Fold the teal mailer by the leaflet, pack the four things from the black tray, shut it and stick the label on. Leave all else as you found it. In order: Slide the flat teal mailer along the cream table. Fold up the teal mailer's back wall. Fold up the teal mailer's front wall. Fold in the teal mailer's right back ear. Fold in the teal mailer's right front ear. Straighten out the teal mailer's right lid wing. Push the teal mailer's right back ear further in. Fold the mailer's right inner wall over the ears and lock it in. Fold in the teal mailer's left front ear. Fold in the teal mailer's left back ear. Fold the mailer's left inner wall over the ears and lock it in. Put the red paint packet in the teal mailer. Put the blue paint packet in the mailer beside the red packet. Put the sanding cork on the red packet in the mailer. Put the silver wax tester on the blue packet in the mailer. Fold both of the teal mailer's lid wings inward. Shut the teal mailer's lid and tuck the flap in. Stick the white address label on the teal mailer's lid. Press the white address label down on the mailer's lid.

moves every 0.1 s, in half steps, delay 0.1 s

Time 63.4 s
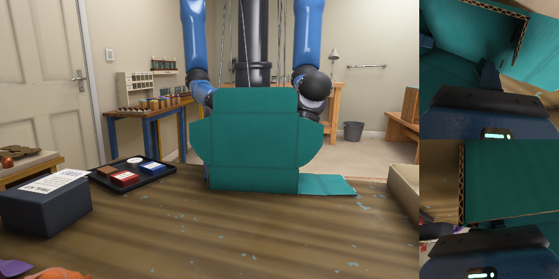C515 R500568401489577437599500483013e490509513 L544564396468592478594529483000e588509484

L517448538504502505500
L532438528504502509500
L556448512504500514500
L575462495502498517500
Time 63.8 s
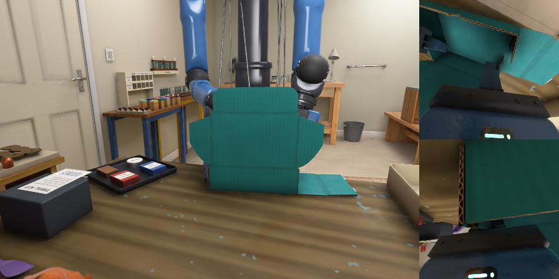C515 R500568401489576436599500484013e490509513 L547553404467592481594530483000e590510489

L584478487499498518500
L589488483497500517500
L589492483500500516500
L579494484499498513500
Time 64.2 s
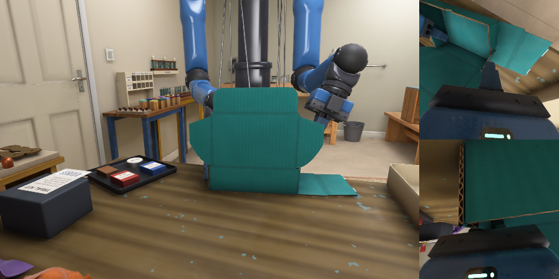C515 R500568401489577437599500484013e490509513 L564547402455587480589542484000e591510491

L546500490
hold
L499504497502500501500
hold
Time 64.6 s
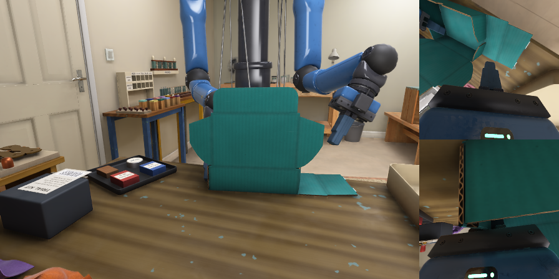C515 R500568401489577437599500484013e490509513 L575545401450584479586548484000e592510489

hold
hold
hold
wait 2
R499506497495500485500 L532508484500498504500
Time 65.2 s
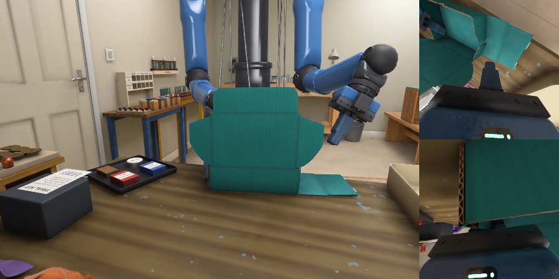C515 R500568401489577437599500484013e490509513 L575545401449584479586548484000e592510489

R497506498492500470500 L566514471499498509500
R497506498491500464500 L573526466501498510500
R497504498491500467500 L560540468501498510500
R498504496493500480500 L530560476502500508500
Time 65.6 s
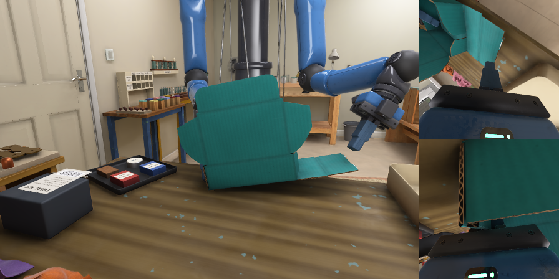C515 R499568401505575434596479484013e489510516 L587549395444580479583554486000e595509483

L499572486504502505500
R500504496496500500500 L470556492
L451528489500498500500
L441502491495496501500
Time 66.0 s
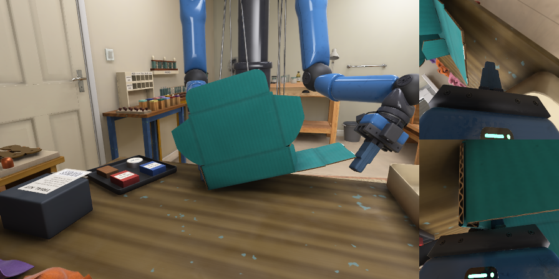C515 R499568401510574433595473484013e488510517 L585561393441579481581557486000e597508478

R502504497496500502500 L438484491489494498500
R505504496500500516500 L443472494488494488500
R508506495502498529500 L448464497489494480500
R509506496502498536500 L450466498489496475500
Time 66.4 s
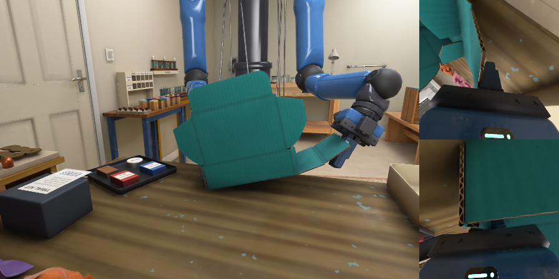C515 R499568401504575434597480483013e488510517 L572556392447580472585551485000e593509484

R509506496504498537500 L447468499488496472500
R506506497502500524500 L443474499487496471500
R502504497 L443482499486496473540
L457496498486498485500
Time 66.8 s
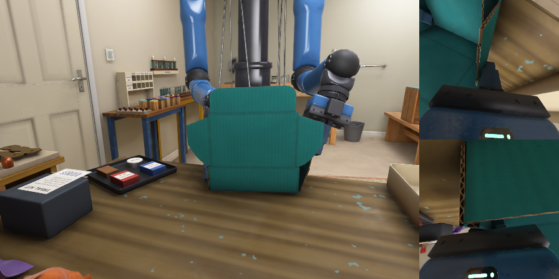C515 R500568401490577437599499483013e490509513 L559549392466587463594530484000e591510490

L473508495489498496500
L481516496491498499500
L485518498492498502500
L481520501492498502500
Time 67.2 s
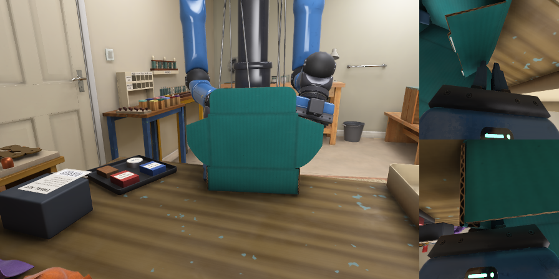C515 R500568401489577437598499482013e490509513 L553550392472585455596523484023e591510494

L481520501493498500500
L488526500489498496500
L499530497483498490500
L504532498481498484500
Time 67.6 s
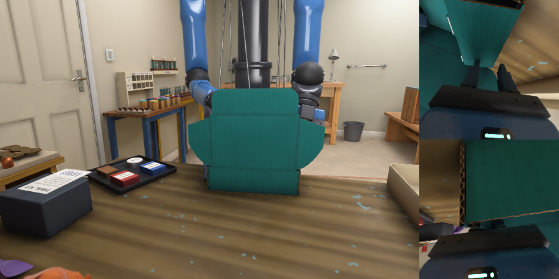C515 R500568401489577437598500483013e490509513 L550553393475581447597520484040e592510497

L505534499483498481500
L504532498487498479500
L504530498489500480500
L504522498494500487500
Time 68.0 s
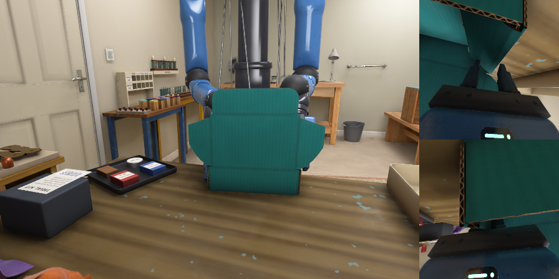C515 R500568401489577437599500483013e490509513 L550559393486576436599504483040e594510500

hold
hold
hold
L506524494501500494497
